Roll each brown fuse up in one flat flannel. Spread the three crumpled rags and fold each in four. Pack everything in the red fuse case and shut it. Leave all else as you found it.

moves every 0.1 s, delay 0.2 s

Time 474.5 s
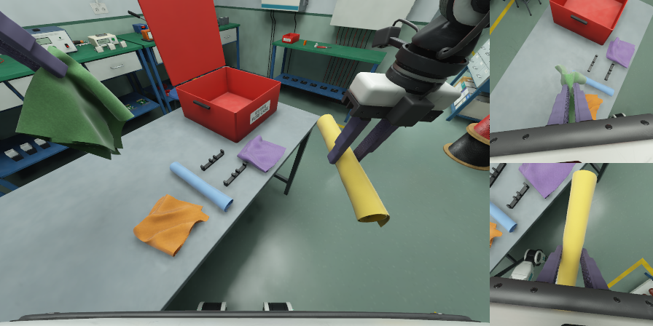C548 R552564311493599507600507499038e618505264 L421521322510590543599491495010e370507254 E500548

B500500493
B500500491
B500500489
B500500487
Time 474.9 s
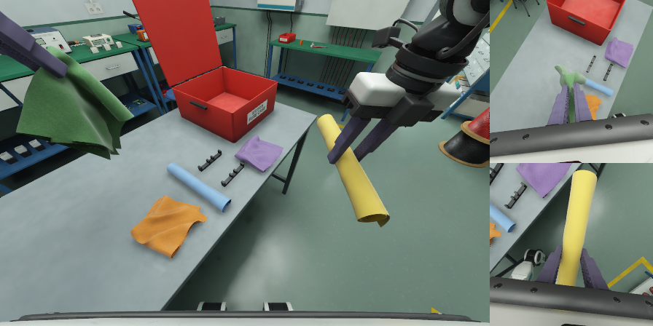C548 R552564311493599507600507499038e618505264 L421521322510590543599491495010e370507254 E500548

B500500485
B500500484
B500500483
B500500481
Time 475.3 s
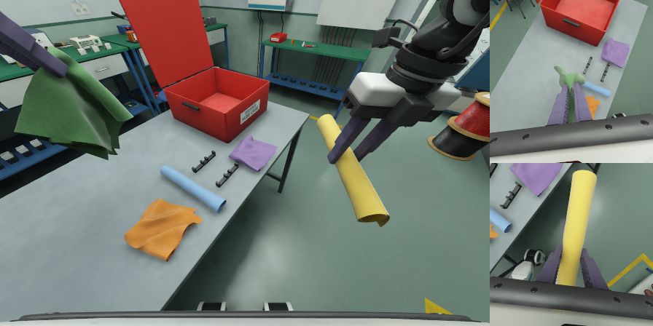C548 R552564311493599507600507499038e618505264 L421521322510590543599491495010e370507254 E500548

B500500479
L501500500 B500500478
B500500478
B500500477
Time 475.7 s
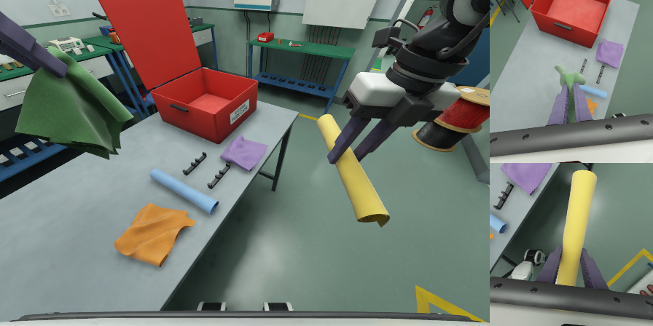C548 R552564311493599507600507499038e618505264 L421521322510590543599491495011e370507254 E500548

B500500475
B500500474
B500500474
B500500473
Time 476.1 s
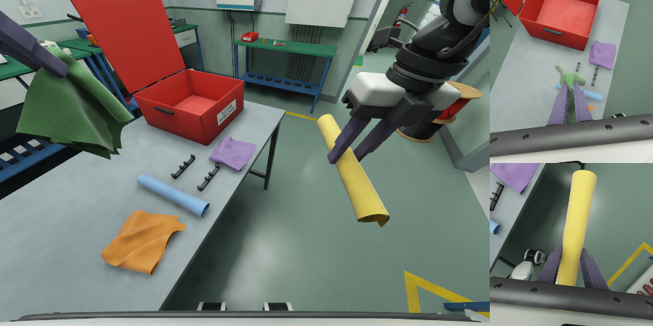C548 R552564311493599507600507499038e618505264 L421521322510590543600491495011e370507254 E500548

B500500472
B500500472
B500500472
B500500472
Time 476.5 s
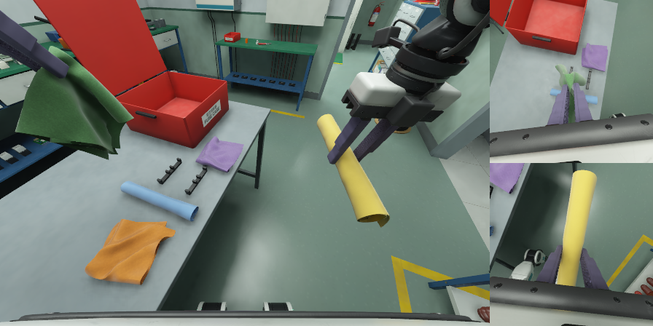C548 R552564311493599507600507499038e618505264 L421521322510590543600491495011e370507254 E500548

B500500472
B500500472
B500500472
B500500473
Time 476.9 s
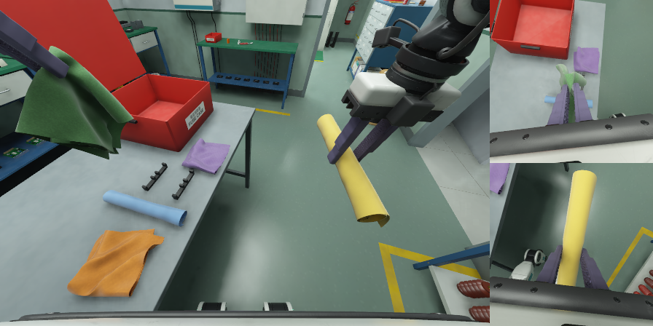C548 R552564311493599507600507499038e618505264 L421521322510590543600491495010e370507254 E500548

B500500473
B500500474
B500500475
B500500476
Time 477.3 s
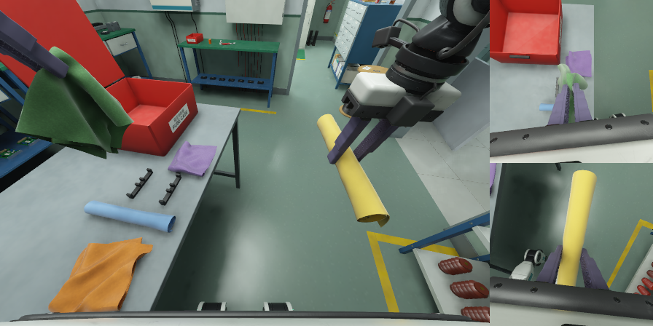C548 R552564311493599507600507499038e618505264 L421521322510590543600491495010e370507254 E500548

B500500476
B500500478
B500500479
B500500480
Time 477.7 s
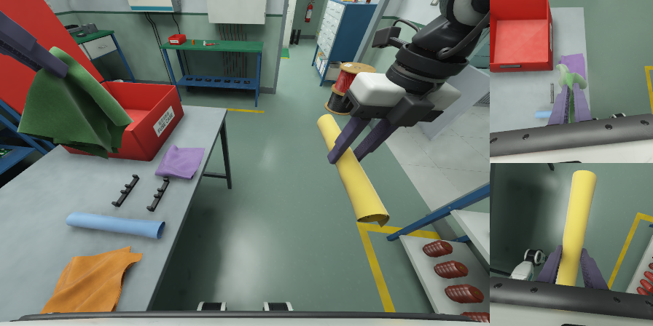C548 R552564311493599507600507499038e618505264 L421521322510590543600491495006e370507254 E500548

L500500500501500500495 B500500481
L499500499 B500500483
B500500485
B500500487
